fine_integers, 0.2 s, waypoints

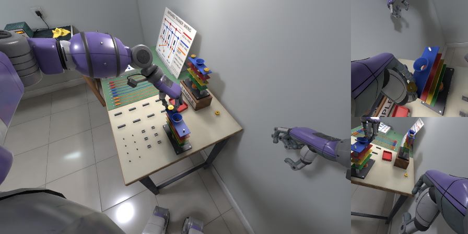R 328 -248 202, -7 16 -98, 91 42 0, 30, tips 16 16 107, 16 78 108, 6 44 74, -10 40 66. L 438 136 167, 0 1 -100, -2 100 1, 16, tips 15 -30 124, 24 -62 126, 5 -59 125, -10 -41 58. Base. Camera 93 19 606, 56 16 -82, 27 -96 0
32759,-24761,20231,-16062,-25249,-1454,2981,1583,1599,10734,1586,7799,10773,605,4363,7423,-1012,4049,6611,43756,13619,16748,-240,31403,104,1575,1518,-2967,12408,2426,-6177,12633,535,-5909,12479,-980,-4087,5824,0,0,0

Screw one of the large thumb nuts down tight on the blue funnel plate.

32720,-24750,20227,-16061,-25248,-1456,3018,1523,1578,10687,1570,7809,10775,606,4371,7423,-1012,4049,6621,43616,13710,16749,6979,30689,61,53,1629,-4136,12100,2211,-4939,12227,538,-5265,12249,-978,-4161,5704,-4,6,2
